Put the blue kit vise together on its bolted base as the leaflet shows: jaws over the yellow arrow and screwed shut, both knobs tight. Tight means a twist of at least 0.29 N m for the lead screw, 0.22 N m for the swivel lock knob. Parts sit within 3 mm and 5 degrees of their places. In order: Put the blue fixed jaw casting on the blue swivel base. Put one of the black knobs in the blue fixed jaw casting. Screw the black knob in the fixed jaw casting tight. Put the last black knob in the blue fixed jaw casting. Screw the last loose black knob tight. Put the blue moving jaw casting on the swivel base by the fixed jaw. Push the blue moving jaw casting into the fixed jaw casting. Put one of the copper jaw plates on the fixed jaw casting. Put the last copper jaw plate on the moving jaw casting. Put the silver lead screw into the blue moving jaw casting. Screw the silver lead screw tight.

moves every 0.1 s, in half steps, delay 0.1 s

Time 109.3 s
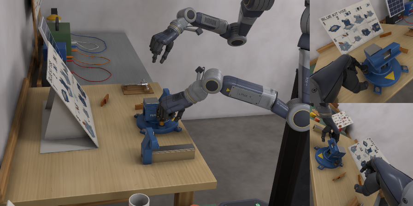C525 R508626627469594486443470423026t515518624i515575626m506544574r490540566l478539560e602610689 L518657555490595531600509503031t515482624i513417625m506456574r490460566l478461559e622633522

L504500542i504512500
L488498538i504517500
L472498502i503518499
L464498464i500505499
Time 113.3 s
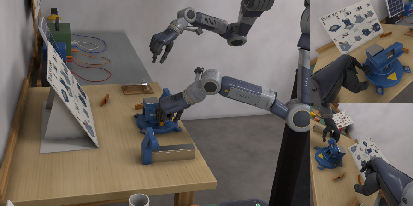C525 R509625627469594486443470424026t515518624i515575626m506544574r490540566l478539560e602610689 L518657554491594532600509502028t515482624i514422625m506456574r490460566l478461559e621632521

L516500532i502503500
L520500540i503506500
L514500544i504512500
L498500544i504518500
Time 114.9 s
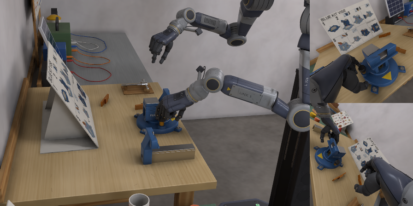C525 R508626627470594486443470423026t515518624i515575626m506544574r490540566l478539560e602610689 L519657558490594531600509503035t515483624i512409624m506456574r490460566l478461559e624632522

L480498520i504523500
L464498478i502515499
L472500452i500499500
L496500444i499494500
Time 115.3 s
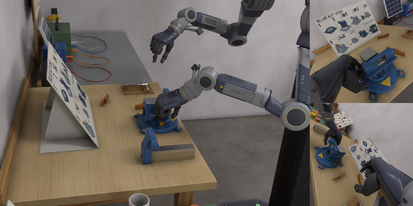C525 R509626628469594486443470424026t515518624i515575626m506544574r490540566l478539560e602610689 L514657560491594532600509501024t515483624i517431625m506456574r490460566l478461559e617631518

L518500456i498494500
L532498494
L530498518
L518500528
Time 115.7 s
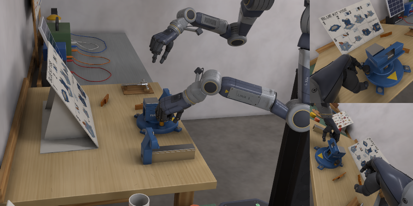C525 R508625627469594486443470424026t515518624i515575626m506544574r490540566l478539560e602610689 L518657554491594532600509502028t515482624i515423625m506456574r490460566l478461559e621632520

L514500532i501503500
L520500540i503506500
L514500544i503511500
L498500546i504518500
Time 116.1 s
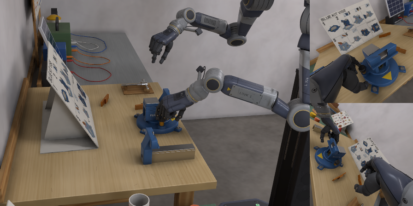C525 R508626627470594486443470423026t515518624i515575626m506544574r490540566l478539560e602610689 L519657558490594531600509504035t515483624i512409625m506456574r490460566l478461559e624632523

L482500522i504522500
L464498478i502513499e456488464
L470498452i500499500
L496500442i499495500
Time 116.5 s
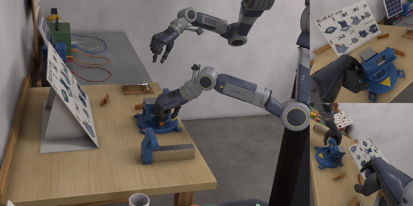C525 R509626628469594486443470424026t515518624i515575626m506544574r490540566l478539560e602610689 L514657560491595531600509502025t515483624i517430625m506456574r490460566l478461559e617631518

L520500460i498494501
L532498496
L528498518i500499500
L518500526
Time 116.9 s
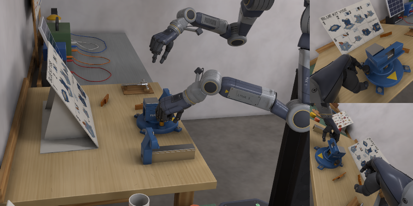C525 R508625627469594486443470424026t515518624i515575626m506544574r490540566l478539560e602610689 L518657554491594532600509502028t515482624i514422626m506456574r490460566l478461559e621632520

L516500532
L520500540i503506500
L514500546i503512500
L498498546i504518500
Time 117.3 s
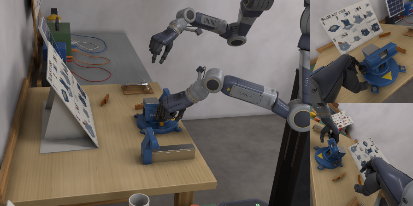C525 R508626627470594486443470423026t515518624i515575626m506544574r490540566l478539560e602610689 L519657558490594531600509504035t515483624i512409625m506456574r490460566l478461559e624632522

L480498522i505523500
L464498478i502514499
L466500464i500499500
L482500476i498494501
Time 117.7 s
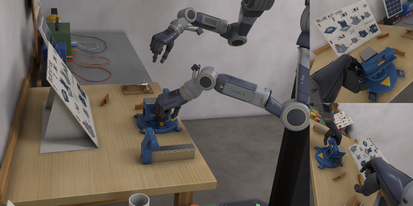C525 R509626628469594486443470424026t515518624i515575626m506544574r490540566l478539560e602610689 L514657560491595531600509502024t515483624i517431625m506456574r490460566l478461559e617631518

Li498493501
hold
Li500499500
hold
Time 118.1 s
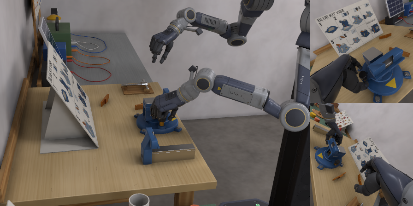C525 R508626627469594486443470424026t515518624i515575626m506544574r490540566l478539560e602610689 L512657558491594532600509502028t515482624i515424626m506456574r490460566l478461559e615630516

L504500496
L510500476
L520500460
L528498478
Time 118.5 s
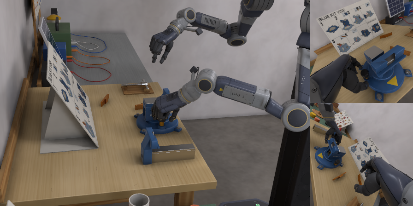C525 R508626627469594486443470424026t515518624i515575626m506544574r490540566l478539560e602610689 L514657555491594531600509502028t515482624i515424626m506456574r490460566l478461559e617631517

L530498508
L522500522
L516500528
L518500536i502505500
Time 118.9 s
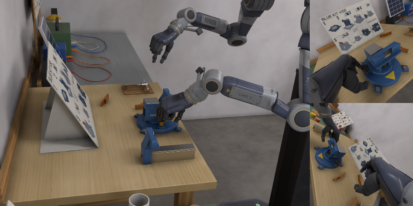C525 R508626627469594486443470423026t515518624i515575626m506544574r490540566l478539560e602610689 L518657555490595531600509503030t515482624i513419625m506456574r490460566l478461559e623632521

L520500544i503508500
L506500546i504514500
L490500538i505521500e462492472
L472498500i503520499
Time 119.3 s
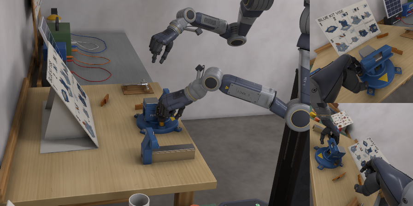C525 R508626627469594486443470424026t515518624i515575626m506544574r490540566l478539560e602610689 L518657562491594532600509502030t515483624i515419626m506456574r490460566l478461559e622632522

L464498462i500504499
L482500446i499496500
L508502446i498494500
L528500478i499496501
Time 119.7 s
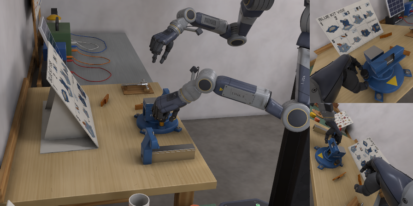C525 R508626627469594486443470424026t515518624i515575626m506544574r490540566l478539560e602610689 L514657555491594532600509502026t515482624i516427625m506456574r490460566l478461559e617631516

L532498508
L524498524
L516500528
L516500536i502505500
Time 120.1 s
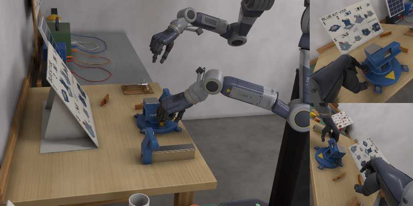C525 R509625627469594486443470424026t515518624i515575626m506544574r490540566l478539560e602610689 L518657555490595531600509503030t515482624i513418626m506456574r490460566l478461559e623632520

L518500544i503509499
L508500548i504514499
L490498544i505519499
L474500506i504522499
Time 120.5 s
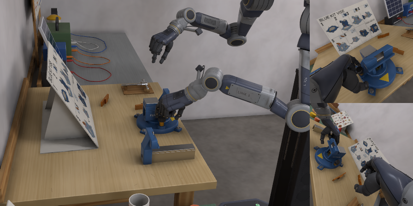C525 R508626627469594486443470423026t515518624i515575626m506544574r490540566l478539560e602610689 L518657562491594532600509503031t515483624i515416625m506456574r490460566l478461559e622632521

L462498468500500500500i501507500
L474500470500490500500i499497501
L494502486496478500500i498494501
L504500498494470502500
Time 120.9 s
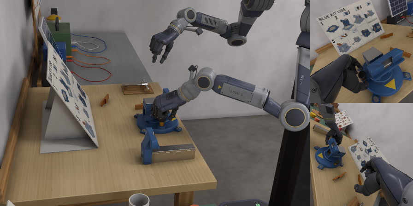C525 R508626627469594486443470424026t515518624i515575626m506544574r490540566l478539560e602610689 L513657558490595530599508507026t515482624i516428625m506456574r490460566l478461559e615630517

L506496502494468502500i499497500
L506498504494468502500
L504500502494468502500
L502500498494468500500
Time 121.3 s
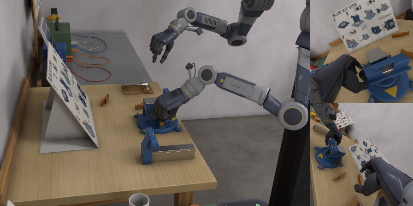C525 R509626628469594486443470424026t515518624i515575626m506544574r490540566l478539560e602610689 L513657558482596522595510531028t515482624i515424625m506456574r490460566l478461559e616631520

L502498498494468500500e474494498
L502498500496472502500
L504500500496478502500
L504498500496486502500
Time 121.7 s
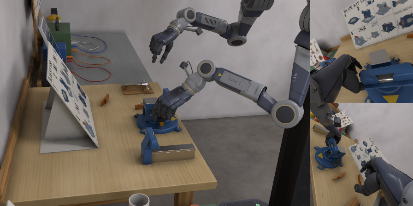C525 R508626627469594486443470424026t515518624i515575626m506544574r490540566l478539560e602610689 L513657558477596514585512551028t515482624i515424625m506456574r490460566l478461559e612630521

hold
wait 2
L502500498
hold
L502502498
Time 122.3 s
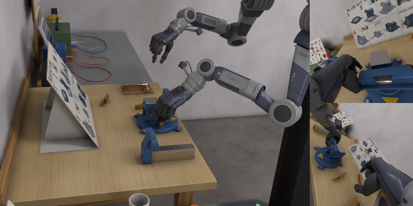C525 R508626627469594486443470424026t515518624i515575626m506544574r490540566l478539560e602610689 L513657558476596512583514554028t515482624i515424625m506456574r490460566l478461559e610630521

hold
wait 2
Lt500495500i500505500
hold
Lt500495500
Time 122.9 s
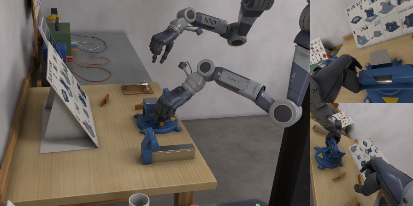C525 R508626627469594486443470424026t515518624i515575626m506544574r490540566l478539560e602610689 L513658558476596512583514554024t515480624i515426625m506456574r490460566l478461559e610630521

Lt500496500i500504500
Lt500497500i500504500
Lt500497500i500504500
Lt500496500i500504500
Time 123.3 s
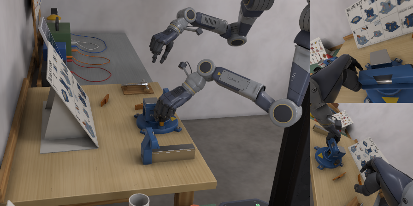C525 R508626627469594486443470424026t515518624i515575626m506544574r490540566l478539560e602610689 L513658558476596512583514554017t515476624i515431625m506456574r490460566l478461559e610630521

Li500504500
Lt500496500i500505500
Lt500495499i501506499
Lt501481494i503519494m500500497r500500498l501500498
Lt503468487i505531486r500500497
L502500500502508498500t504465484i506535483m500500497l501500497
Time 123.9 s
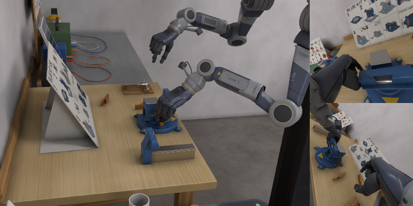C525 R508626627469594486443470424026t515518624i515575626m506544574r490540566l478539560e602610689 L513658558476596512583514554012t515472624i515434625m506456574r490460566l478461559e610630521

L502498498502522498500t504465484i506536483m500500497r500500497
L502498500500532500500m500500497r500500497l501500498
L502498500500536502500i506535483m500500497l500500498
L502498498500536502500t502465484m500500497r500500497l500500498
